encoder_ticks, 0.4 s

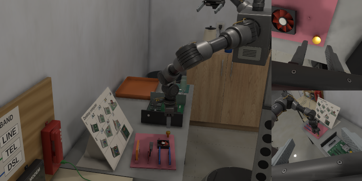R joints 123 30 -67 142 -51 -2 -27, 332 25 668, 26 83 -50, 95 -30 -1, 110. L joints 73 61 -115 101 -51 -15 -32, 393 445 90, 0 0 -100, 35 -94 0, 42. Torso joints 860. Base. Camera -127 1975 893, 40 -85 -35, -90 -43 1
3452,2392,1285,3662,1463,2025,1742,110,2877,2742,736,3201,1464,1873,1678,42,860,0,0,2048

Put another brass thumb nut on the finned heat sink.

3453,2391,1285,3662,1463,2025,1742,110,2870,2739,735,3193,1472,1872,1673,42,860,0,0,2048
